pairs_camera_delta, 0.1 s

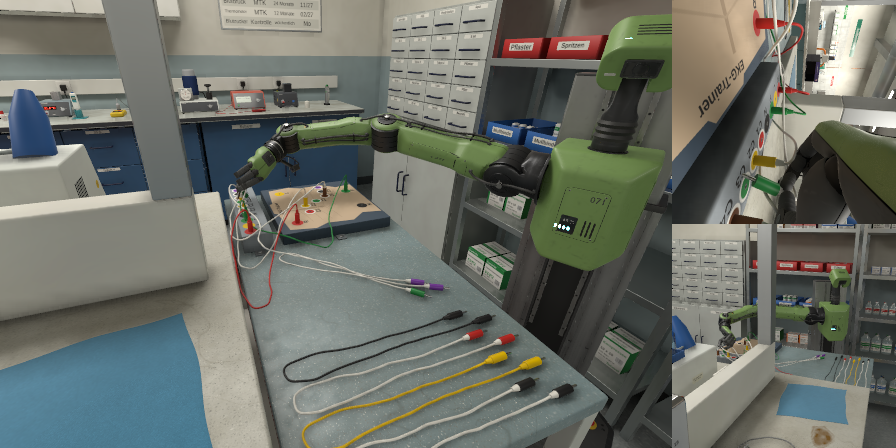R -272 -94 915, -82 57 5, 17 34 -93, 0, tips 15 38 106, 19 52 108, 7 45 65, -10 42 58. Base. Camera 411, 1 -89 -45

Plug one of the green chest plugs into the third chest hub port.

position x=+1 y=+0 z=+0 rotation rx=-0.1 ry=-0.2 rz=-0.1 thumb thumb_x=+3 thumb_y=+4 thumb_z=-2 index index_x=+1 index_y=-5 index_z=-3 middle middle_x=+0 middle_y=-1 middle_z=+3 ring ring_x=+0 ring_y=-1 ring_z=+2 | base forward=+0 left=+0 turn_left=+0.0
